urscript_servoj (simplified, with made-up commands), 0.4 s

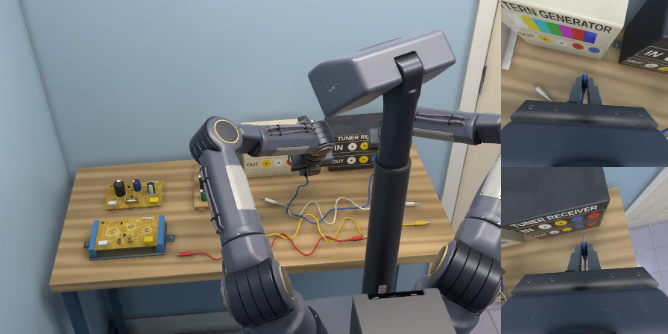R joints 28 54 54 89 -93 58 -116, 635 -192 111, 51 -7 -86, -13 -99 0, 11. L joints 2 63 40 83 -93 60 -99, 628 30 76, 51 7 -85, 13 -99 0, 11. Torso joints 540. Base. Camera -735 232 1165, 79 -3 -61, -7 -100 -4
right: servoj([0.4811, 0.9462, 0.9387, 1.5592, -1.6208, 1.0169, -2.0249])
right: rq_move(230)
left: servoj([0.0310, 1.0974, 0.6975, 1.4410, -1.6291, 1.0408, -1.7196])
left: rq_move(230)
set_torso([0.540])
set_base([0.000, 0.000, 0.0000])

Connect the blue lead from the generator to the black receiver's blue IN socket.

right: servoj([0.5039, 0.9913, 0.9489, 1.4990, -1.5963, 0.9503, -2.2146])
right: rq_move(255)
left: servoj([0.0553, 1.1518, 0.7035, 1.3612, -1.6231, 0.9517, -1.9082])
left: rq_move(255)
set_base([0.000, 0.000, 0.0003])
